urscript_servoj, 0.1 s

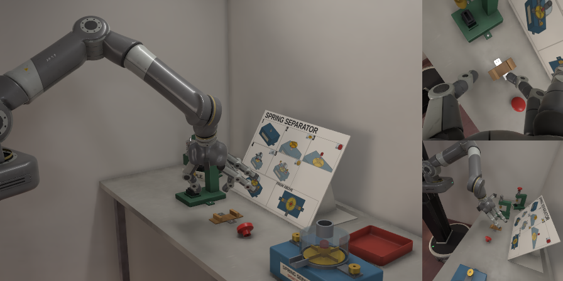R joints -2 61 -60 99 60 83 -62, 588 -301 932, 33 21 -92, 60 -80 3, 61, tips 0 -43 176, 30 125 157, 0 41 178, -30 124 157. Torso joints 815. Base. Camera -626 -1369 1528, 72 63 -27, 65 -76 -3
servoj([-0.0386, 1.0577, -1.0400, 1.7330, 1.0408, 1.4472, -1.0742])
rq_move(153)
set_thumb([0.000, -0.043, 0.176])
set_index([0.030, 0.125, 0.157])
set_middle([0.000, 0.041, 0.178])
set_ring([-0.030, 0.124, 0.157])
set_torso([0.815])
set_base([0.000, 0.000, 0.0000])

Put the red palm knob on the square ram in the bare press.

servoj([-0.0833, 1.0971, -1.0841, 1.6506, 0.9134, 1.4244, -1.0203])
set_thumb([0.000, -0.044, 0.176])
set_ring([-0.030, 0.124, 0.158])
set_base([0.000, 0.000, -0.0001])
